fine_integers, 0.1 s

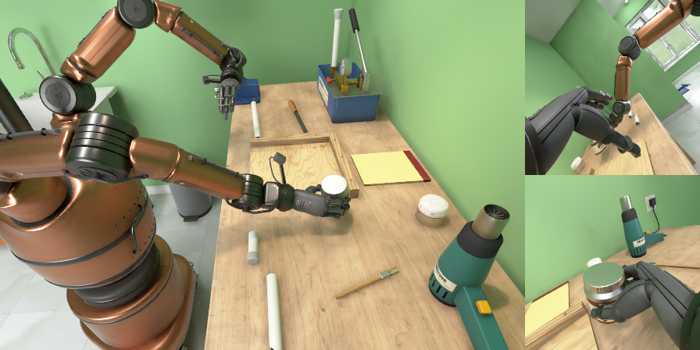R 765 -149 77, 73 59 -35, 63 -78 -1, 58, tips 13 5 105, 17 75 105, 3 76 105, -11 73 102. L 494 93 196, -11 -63 -77, -9 78 -62, 81, tips 13 10 103, 18 -89 104, 3 -89 105, -11 -90 102. Camera 612 -668 573, -3 78 -63, 100 -3 -7
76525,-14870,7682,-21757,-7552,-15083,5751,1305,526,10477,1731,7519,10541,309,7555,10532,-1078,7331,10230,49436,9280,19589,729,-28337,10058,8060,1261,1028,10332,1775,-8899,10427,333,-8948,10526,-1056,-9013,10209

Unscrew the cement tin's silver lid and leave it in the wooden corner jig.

73085,-11567,7725,-20796,-8681,-14512,4280,1788,5837,8431,1679,4230,9941,330,5758,10233,-1049,6708,10212,49721,9209,19320,-363,-28868,8856,8060,1260,1026,10333,1776,-8897,10428,333,-8946,10526,-1057,-9014,10208
